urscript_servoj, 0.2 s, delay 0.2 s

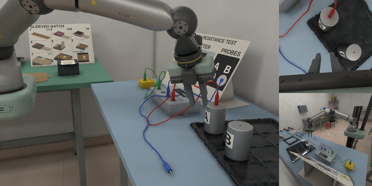R joints 64 61 48 59 -30 59 -78, 608 -441 942, 33 7 -94, 74 -64 21, 24. Torso joints 508. Camera 253 -1042 1192, 28 91 -32, 96 -29 0
servoj([1.1155, 1.0687, 0.8390, 1.0361, -0.5185, 1.0362, -1.3608])
rq_move(199)
set_torso([0.508])

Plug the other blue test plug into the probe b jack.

servoj([1.0905, 0.9781, 0.7232, 1.1504, -0.6840, 1.0005, -1.4149])
